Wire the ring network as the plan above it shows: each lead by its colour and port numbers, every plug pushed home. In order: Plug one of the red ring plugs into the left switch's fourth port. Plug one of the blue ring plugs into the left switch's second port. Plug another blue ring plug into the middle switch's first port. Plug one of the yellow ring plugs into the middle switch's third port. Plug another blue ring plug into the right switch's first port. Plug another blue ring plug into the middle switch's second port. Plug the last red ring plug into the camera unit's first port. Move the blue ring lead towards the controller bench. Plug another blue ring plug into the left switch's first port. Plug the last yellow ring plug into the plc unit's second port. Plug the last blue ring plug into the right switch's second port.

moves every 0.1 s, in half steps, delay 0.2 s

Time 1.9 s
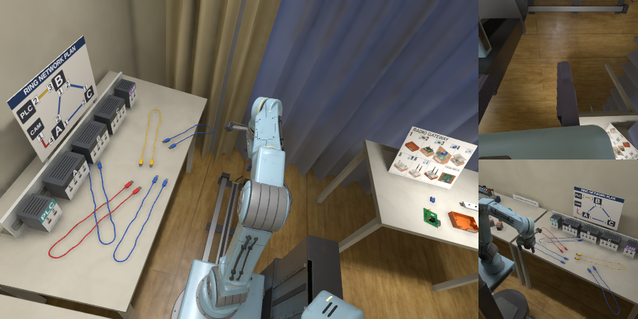C550 R548677402495600505493495600072e542621318

hold
B500498500
B500492500
B500483500
B500474500
B500465500
B500458500
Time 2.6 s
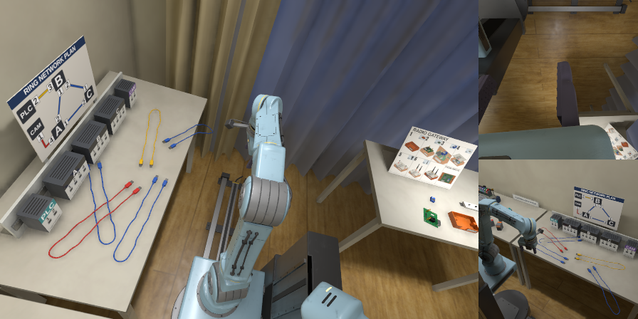C550 R549677408495600505493495600072e543621324

B499452500
B499446500
B500440500
B500437500
B500434500
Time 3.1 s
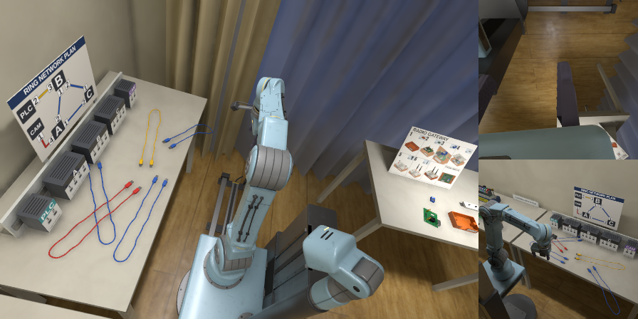C550 R554677435495600505493495600072e547621351

B500432500
B499431500
B499432500
B500434500
B500437500
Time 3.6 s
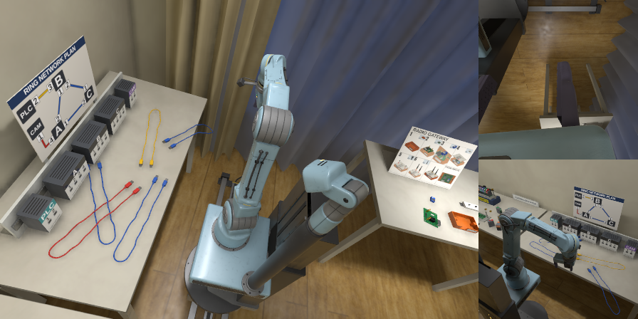C550 R560677471495600505493495600072e553621387

B500439500
B500444500
B499449500
B499455500
B500463500
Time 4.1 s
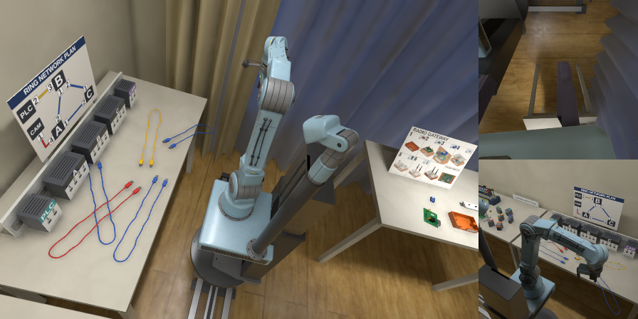C550 R565677503495600505493495600072e558621419

B500470500
B500479500
B500487500
hold
hold
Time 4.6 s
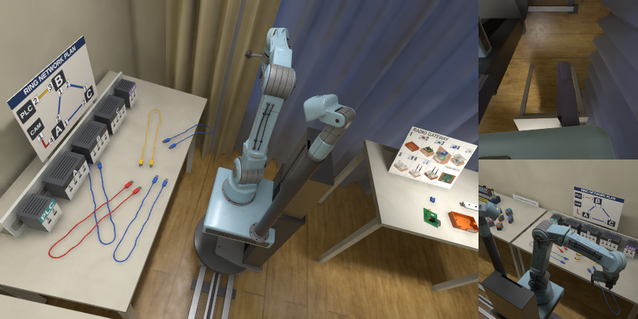C550 R567677517495600504493495600072e560621433

hold
hold
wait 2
E503500
E521501
E551503
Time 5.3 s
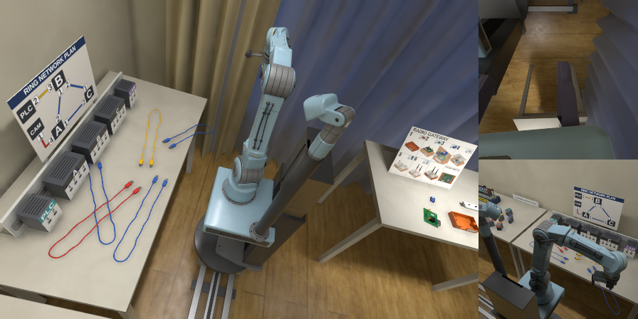C550 R567677517495600505493495600072e560621433

E581505
E596505
E589505
E562503
hold
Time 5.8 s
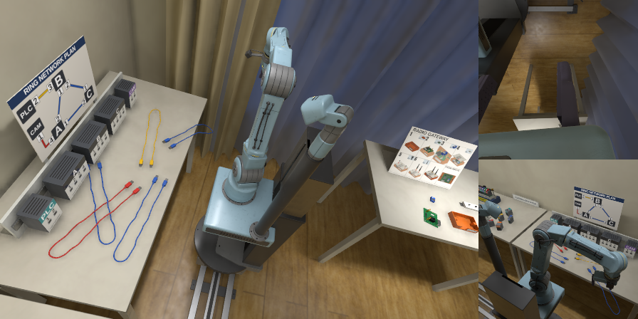C550 R567677517495600505493495600072e560621433

hold
hold
hold
hold
hold
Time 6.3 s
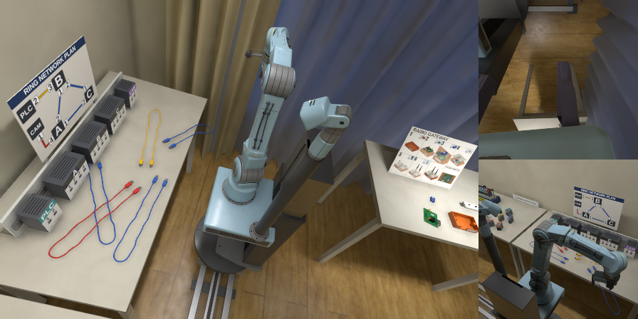C550 R567677517495600505493495600072e560621433

R500500500502472499500
R500500500503442497500
R500500500505422496500
R500500500505408496500
R500500500507402495500
R498500501507400495500
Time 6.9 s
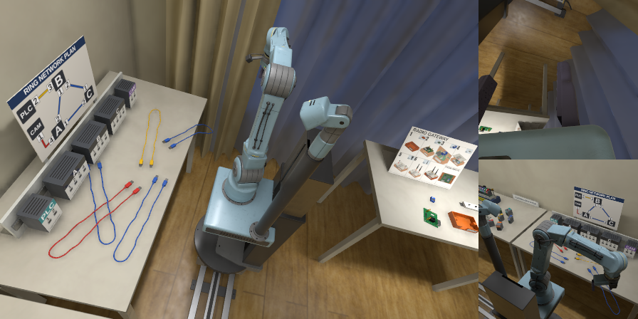C550 R567677517495600505442493581072e561621433

R499500498506400493500
R500500500504402494500
R500500500505402496500
R500500500507402495500
R500500500507400495500
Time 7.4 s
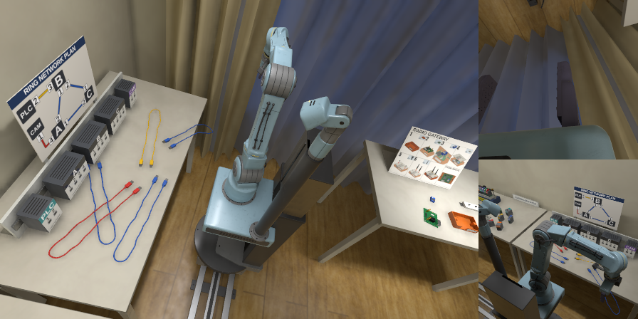C550 R567677517495600504400495502072e561621434

R500500500506402493500
R500502500505408496500
R497506499504438500500
R494516500502474506500
R485530500503486512500
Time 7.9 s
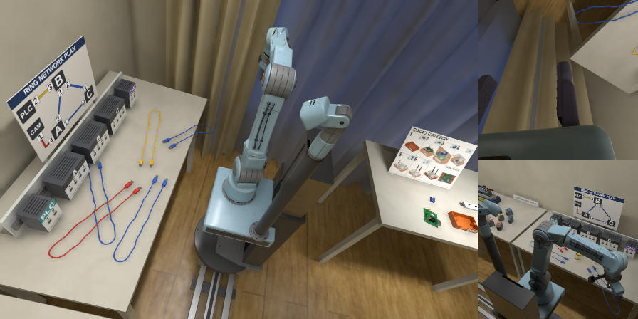C550 R567678517494600504430499429072e561621433

R477544501504484516500
R465558505506478521500
R455568511509476522497
R448572514512476521500
R440576517514474518497
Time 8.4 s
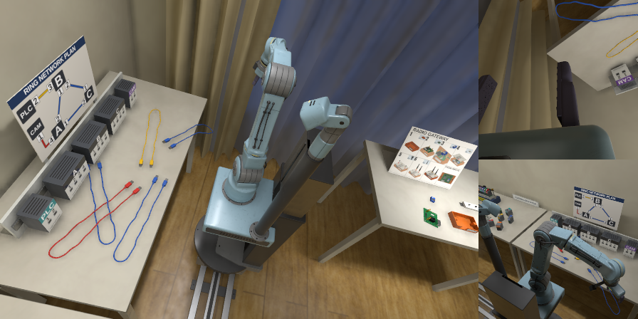C550 R559691518478597506445493417071e561621436

R435576521515474516500e499510537
R430576523515474511500
R427572522514476508500
R420572521515476505500
R419568519513478501500
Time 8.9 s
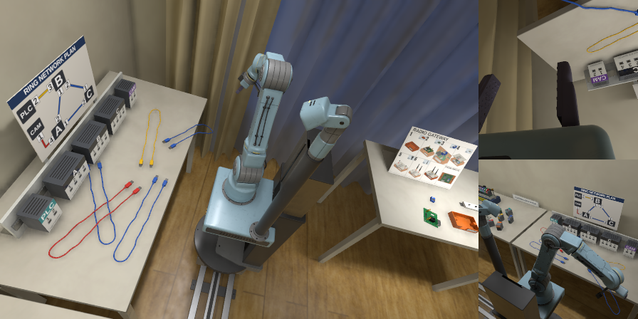C550 R541711524463592511468498405068e559624447

R418566515514478499496
R412564511515478494500
R410558507516478492495
R406552502518478491500
R407548498519478488500
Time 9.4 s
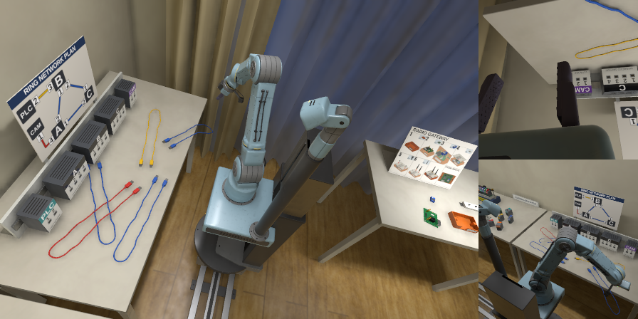C550 R518729528463592515489511401062e552629459

R402542491520478486500
R404536486520478486496
R406532479520476486500
R407530472519476484500
R415526465518480485500
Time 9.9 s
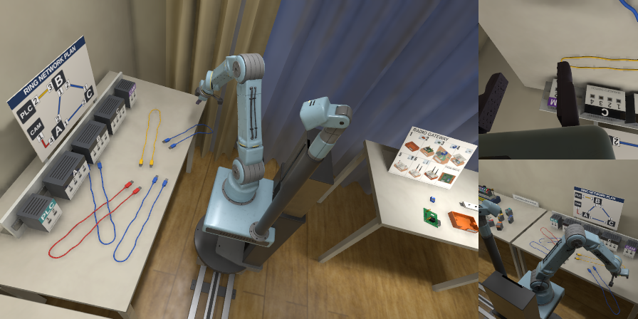C550 R492740525470592524513529405058e535634462

R421524458518480485500
R430522452517480483500
R436522448515480483496
R444518445515482483500
R448514443515482483496
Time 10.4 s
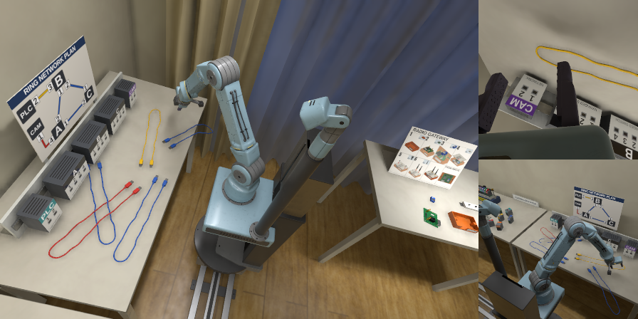C550 R472747513479592534536539415058e513638451

R449508441515482483500
R453504439517482483500
R455500434517482483500
R454496428519482482500
R458490426519482482497
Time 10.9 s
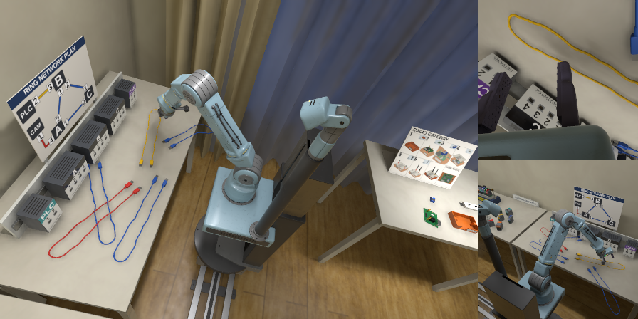C550 R458749497487589544556544429054e496643427

R458486420521482481500e469534371
R461482417521484481500e477538365
R461480410521484481500
R465480406522484480500
R470482402522486479497
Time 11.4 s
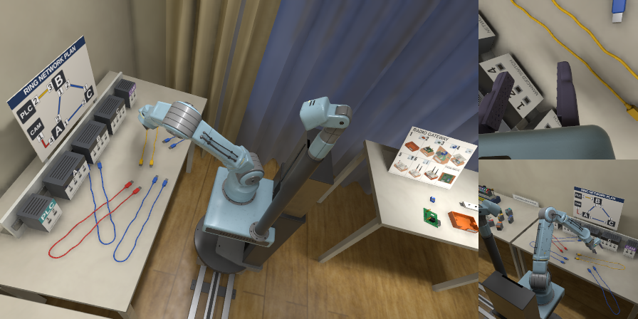C550 R447744475493581559573544448051e489652393

R475486398521490477500
R480490400521492477500
R485494396521494477500e522560397
R490498397520496475500e524560407
R493504395518498476500e522558420
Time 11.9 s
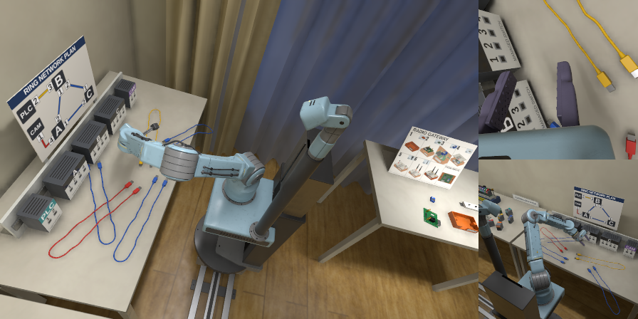C550 R441740448502568573586537464048e494665363

R496508396517498476497
R500514395514500475500
R501516394509500475496
R501518394501500476500e514532469
R501520399496500478500
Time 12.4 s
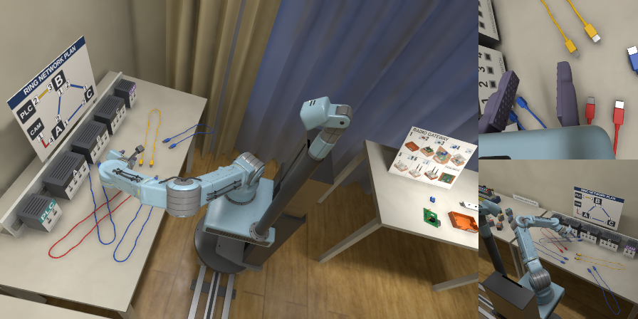C550 R440743419514555583593521470043e500678346

R501528403492500480500
R500532418490500480500
R501538442490500485500
R501542463492500490500
R502540482494500496500e493524494
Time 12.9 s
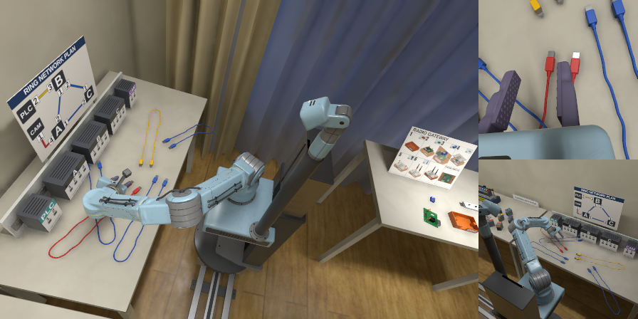C550 R440750395524556579595503469043e500684343

R501530497
R501516502
hold
hold
hold
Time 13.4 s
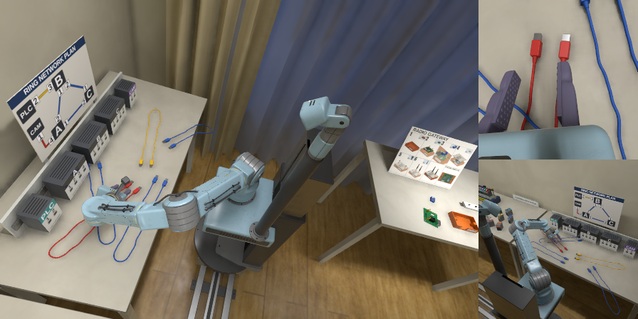C550 R441757393525558578595500469043e499688342

R497508514
R496518529500500500497
R493530548
R490538558500500500497
R490544558
R493546548500500500497
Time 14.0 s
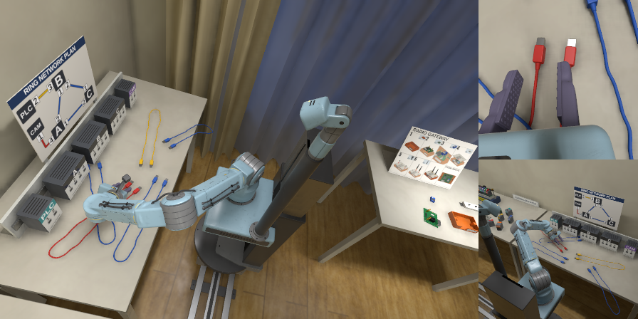C550 R440762401525558578595500469038e494691345

R496542529
R500534515e491528499
R501524504
R501512502501500502486
R498506501
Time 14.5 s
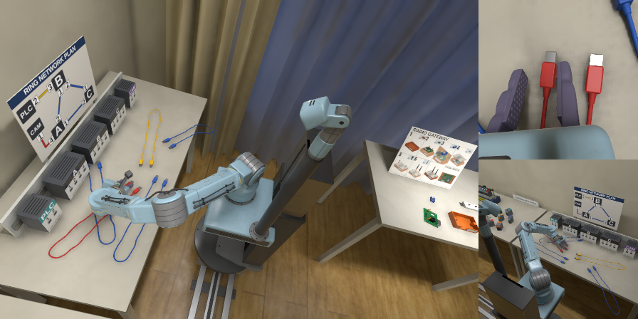C550 R438773410525558578595500469034e490698347

R498502501500500500472
R496500501
hold
hold
hold
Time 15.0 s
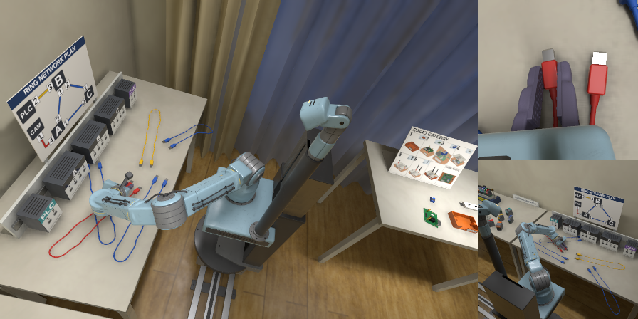C550 R438774410525557578595500469015e489699347

R499490498500496500500
R497478497500492500500
R491456499500486500500
R482438503500480500500
R474432506500472500500
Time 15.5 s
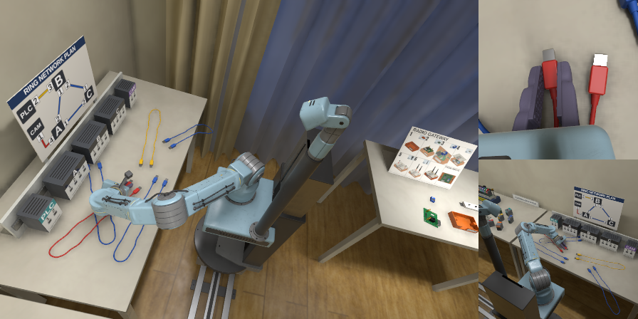C550 R437770410522557579596500473014e491694346

R469440508500468500500
R471460507500464500500
R472480506501462502500e522478489
R476492505501462502500e521486488
R478496504500462500500e517484493
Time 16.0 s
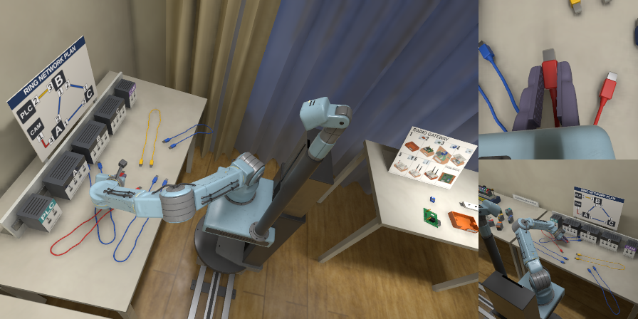C550 R430756411499558582600500501014e497683346

R479498506498462501500e516484496
R478498504498462501500
R479498502500462500500
R479498502500462500500
R478498504498462501500
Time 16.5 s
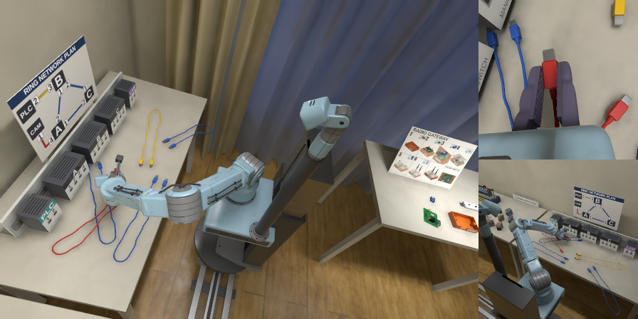C550 R424755413471558576593500536014e501679345

R478498504498462501500
R480498504500462500500
R479498502500462500500
R479498502500462500500
R481498501500464500500
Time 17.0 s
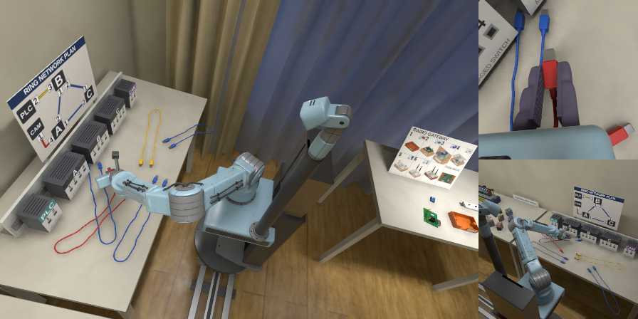C550 R418755413446558561575500566014e502678344

R481496501499462503500
R479496502498462501500
R479500502500462500500
R477502501500464500500
R470510501500464500500
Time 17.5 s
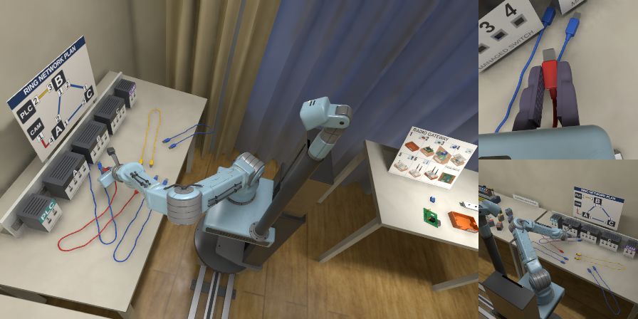C550 R413754414429559538548500588014e499681345

R463520504500466500500
R457526504500474500500
R456524502498482501500
R467516504498488501500
R482508503
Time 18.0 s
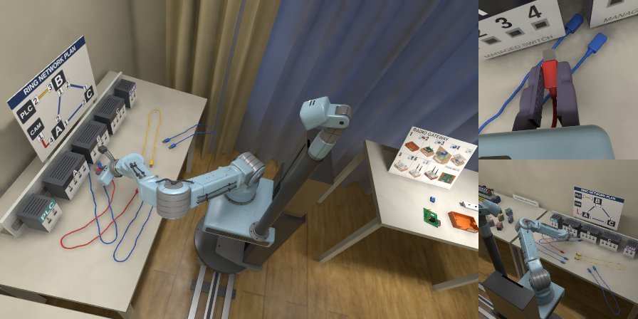C550 R404759414421559517521500598014e488687353

R492502501
hold
hold
hold
hold
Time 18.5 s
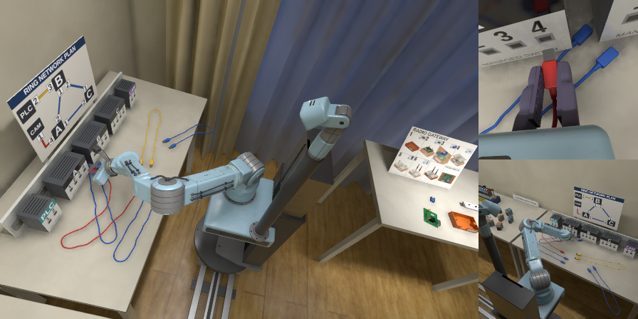C550 R400760415420559514517501598014e486688354

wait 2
R495502498500498500500
R490504497
R487504499
R486500501
R486500503
R488500503
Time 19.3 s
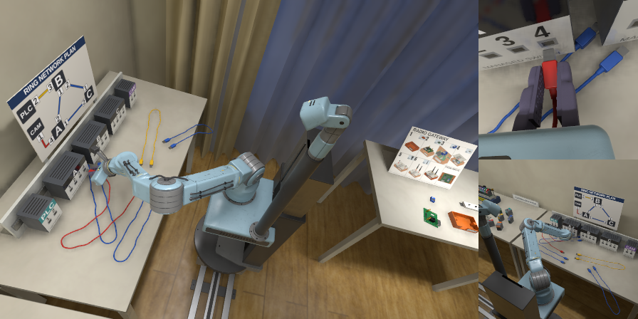C550 R397761415420559513517500599014e485689355

R490500502
R489500500
R490500502
R492500501501500502500
hold
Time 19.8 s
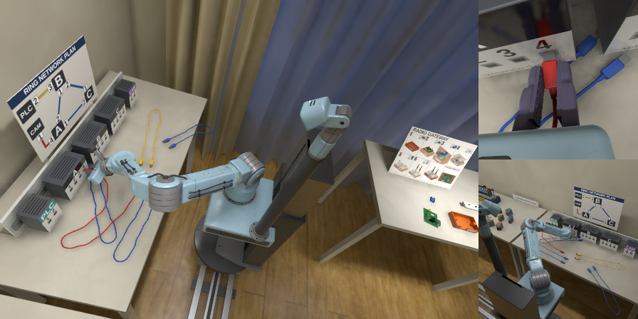C550 R395761415420559513516500599014e484689357

hold
R488500503
R482500503
R474500504500500500500
R469500503
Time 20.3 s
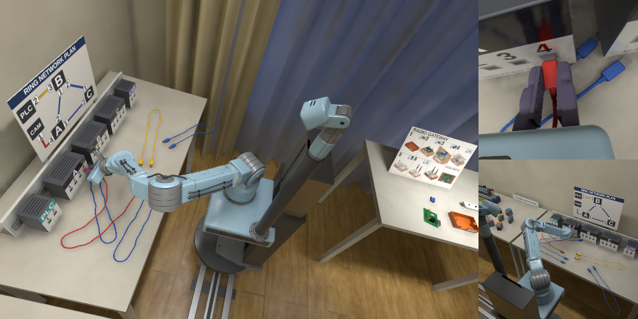C550 R394761415420559513516500599014e484689357

R474500504
R479500502
R489500500
R502500499
R504500499
